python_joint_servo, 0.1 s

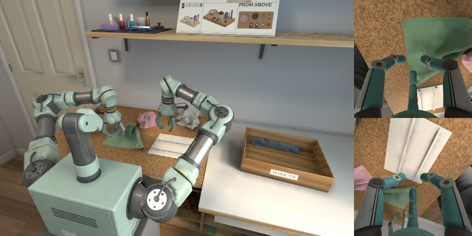R joints 118 28 -88 94 -110 119 37, 490 -101 151, 13 7 -99, -98 15 -11, 38, tips 0 -27 147, 23 14 147, -23 13 146. L joints 116 40 -92 112 -116 120 56, 452 184 88, 14 6 -99, 90 40 15, 39, tips 0 28 146, 23 -14 146, -24 -13 146. Torso joints 129. Base. Camera -332 -365 666, 85 22 -47, 26 -97 1
right.servo_j([2.056, 0.483, -1.529, 1.642, -1.919, 2.079, 0.645])
right.gripper.move(0.038)
right.move_thumb(0.000, -0.027, 0.147)
right.move_index(0.023, 0.014, 0.147)
right.move_middle(-0.023, 0.013, 0.146)
left.servo_j([2.019, 0.690, -1.602, 1.962, -2.018, 2.086, 0.980])
left.gripper.move(0.039)
left.move_thumb(0.000, 0.028, 0.146)
left.move_index(0.023, -0.014, 0.146)
left.move_middle(-0.024, -0.013, 0.146)
torso.move(0.129)
base.move(0.000, 0.000, 0.000)

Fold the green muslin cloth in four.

right.servo_j([2.015, 0.339, -1.521, 1.591, -1.919, 2.072, 0.762])
right.move_middle(-0.023, 0.014, 0.147)
left.servo_j([2.009, 0.795, -1.649, 1.944, -2.001, 2.065, 0.791])
left.gripper.move(0.038)
left.move_thumb(0.000, 0.027, 0.146)
left.move_index(0.024, -0.014, 0.147)
left.move_middle(-0.023, -0.013, 0.146)
